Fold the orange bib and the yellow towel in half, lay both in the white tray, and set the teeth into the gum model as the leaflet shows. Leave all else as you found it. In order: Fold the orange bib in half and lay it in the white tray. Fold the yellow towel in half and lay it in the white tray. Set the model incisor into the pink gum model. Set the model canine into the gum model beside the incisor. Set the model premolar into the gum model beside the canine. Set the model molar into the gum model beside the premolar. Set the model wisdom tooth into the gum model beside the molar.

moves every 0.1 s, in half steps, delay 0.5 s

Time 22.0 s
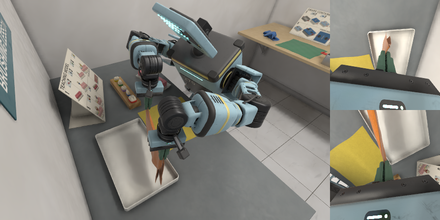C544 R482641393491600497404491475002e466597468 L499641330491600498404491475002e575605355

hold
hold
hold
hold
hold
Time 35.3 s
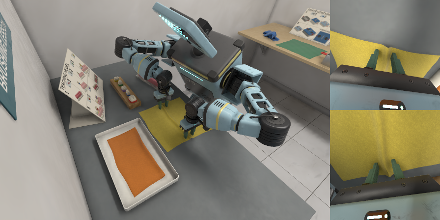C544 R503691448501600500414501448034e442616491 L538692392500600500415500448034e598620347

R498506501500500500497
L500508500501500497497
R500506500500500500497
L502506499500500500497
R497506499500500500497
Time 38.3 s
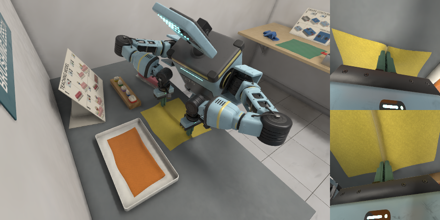C544 R503684448500600500414501448002e443612492 L538684392501600501415501448003e599617347

R479422488498500505500 L476422487497500503500
R474424486496500508507 L473424484496500506500
R470428483496500508500 L472428482496500508500
R470430481496500506500e512468515 L472432480496500508500e488488507
R475444484498500505500 L475444484496500506500
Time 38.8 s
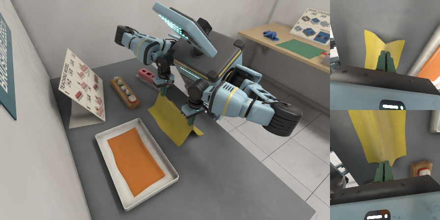C544 R501662447499600499414498448002e444600498 L536663391499600500415499448003e601607350

R481460488498500505500 L481460488
R490480495 L489478493497500503500
R497492499
L500500500
hold
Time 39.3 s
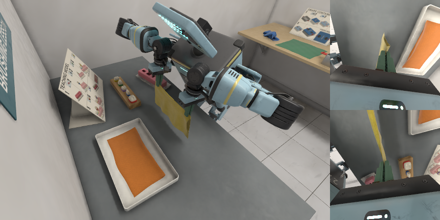C544 R494644442493600495415492448002e447593503 L528644386493600497415492448003e599602351

hold
hold
hold
hold
hold
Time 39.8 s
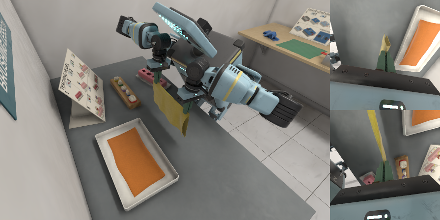C544 R492641441492600495415490448002e447592503 L527641385492600495415491448003e598601352

hold
hold
hold
hold
hold
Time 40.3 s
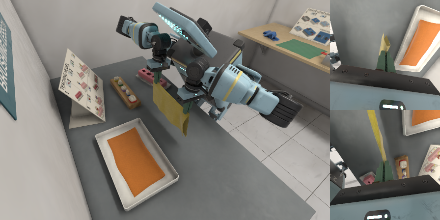C544 R492641441492600495415490448002e447592503 L527641385492600495415491448003e598601352

hold
hold
hold
hold
hold
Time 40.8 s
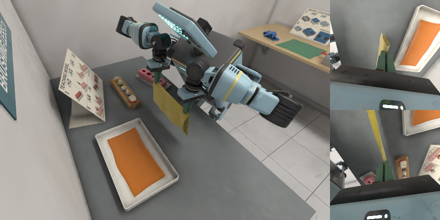C544 R492641441492600495415491448002e447592503 L527641385492600495415491448003e598601352

hold
R497500497 L499500496
R488502479499500503500 L490502478498500501500
R480504456498500505500 L480502456497500503500
R470504434496502508500 L467504433496500508500
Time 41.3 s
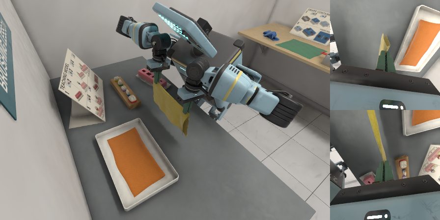C544 R492641441492600495415491448002e447592503 L527641385492600496415491448003e598601352

R461504421495502510500e515500459 L460504419495500510500
R456504414493500511500e518502455 L457504411493500509500
R454504413493500511500e518506455 L455502412491500510500
R449504416491500512500e519506457 L448502415491500512500
R443502418492500513500 L442502417492500513500
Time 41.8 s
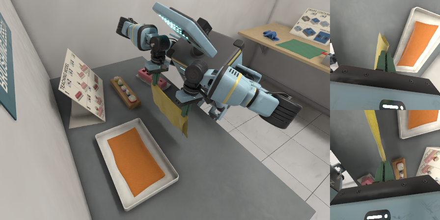C544 R489641433489599493415487449002e449593498 L523642377489599494415488448003e598603351

R436502423491500516500 L438502422490500514500e473502501
R431502427491500516500 L433502426488500515500
R426500431489500517500 L428500430489500517500
R423502434489500517500 L422500432489500517500
R420500437489500517500e513510476 L419500436489500517500
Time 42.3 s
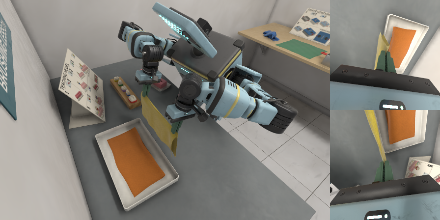C544 R476642410480597488417476450002e453594486 L510642354480597488417477449003e595607350

R417500441490500519500e515508476 L417500441487500517500
R416498443488500519500e512514474 L418498443488500519500
R416502443488500519500e513518472 L418502443488500519500
R423518447489500517500 L423520445489500517500
R435538455491500516500 L434538454490500514500
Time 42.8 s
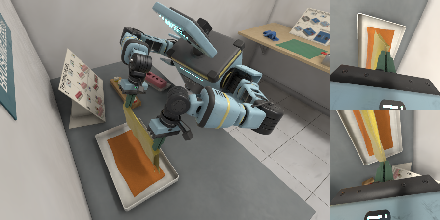C544 R456643392466592480421461453002e457598477 L490643335467592480421462452003e583609351

R461560474 L463558473493500511500
R487572492 L491570493
R511574507500500500500 L513574506500500500500
R525572516502500495500e484522508 L524572515502500495500
R537568525505500492500e486514509 L536568523505500492500
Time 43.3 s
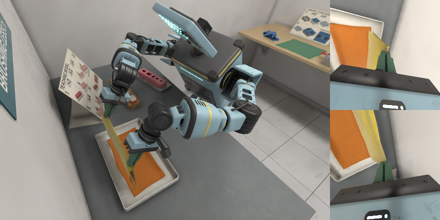C544 R436647377453584472428445457002e460604469 L470647321454584472428446457003e569614354

R544562529507500489500 L546562528507500489500
R550558533507500489500 L554558532508500487500e536510487
R553552534507500489500 L555552533507500489500e540508488
R555548535505500492500 L557546535505498492500e545504488
R557544535504500494500 L560544536504498494500
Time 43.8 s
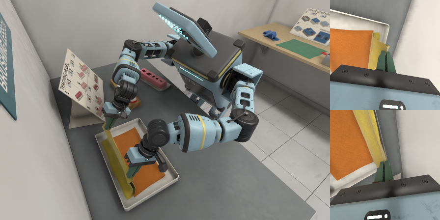C544 R439666379455585473427447456002e457612470 L473666323455585473427447457003e573622351

R557540535 L559538534
R555534533 L556534533
R547526530502502499500 L549528529
R536522523e502498499 L539522524
R520512514 L522512513
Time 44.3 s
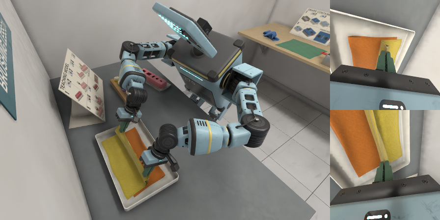C544 R454680388462589476424455454002e453615473 L488680331462590477423456454003e585624348

hold
R500498500
hold
hold
R500500500500500500540 L500500500500500500532
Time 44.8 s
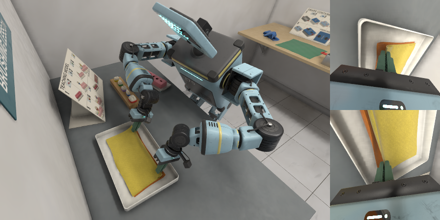C544 R465687395462590478423456454002e453616473 L499687338463590477423456454003e595628346

hold
L501500502
hold
hold
hold
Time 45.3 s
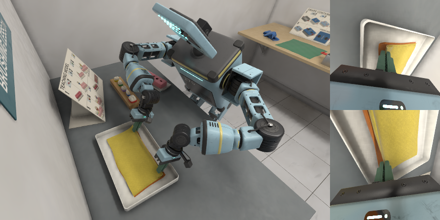C544 R465686395462590478423456454004e453616473 L499686338463590477423456453011e595628346

R501496502 L500496500
R508480505 L508478505
R515458507 L516456509
R516432509e501482504 L516428509e516464503
R512414509501498497500e504454516 L513408512501500497500
R501412504504492494500e508444516 L510406528504500492500
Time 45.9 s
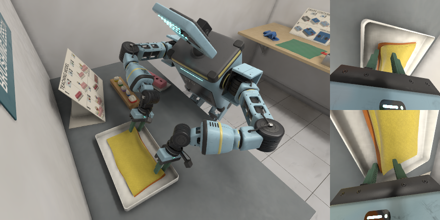C544 R465686395462590478423456454042e453615473 L499686338463590477423457453035e596627346

R494418500509486490500 L511420549508500487500
R486444497514480486500 L524452572513500478500
R479466495517476483500 L540482588516500475500
R479486495517476483500 L568500576515500476500
R479490495517474483500 L592504554513500478500
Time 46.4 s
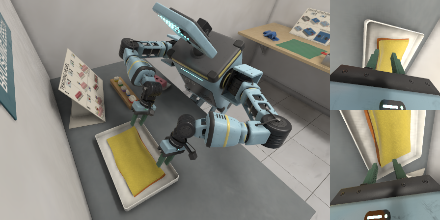C544 R468670396463590478423457453042e454606477 L502669341464591478423458453035e599618347

R482494496517474483500 L607504532512500481500e570500500
R479494495517474483500 L611506519509500484500
R479496495517476483500 L614504514508500487500
R480496497515478484500 L613504512509500488500
R484496497512482487500 L608504510509500488500
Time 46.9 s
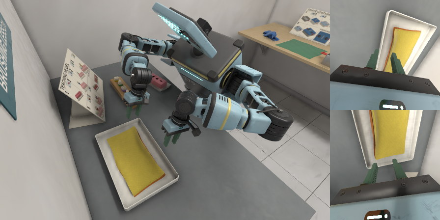C544 R463659396480597485430475433042e453606477 L514661360482598489416479450035e600614348

R489496498508488493500 L601504508507500489500
R496498499503494497500 L581504507505500490500
R498500501502498499500 L559504504504500492500
L530502502
hold
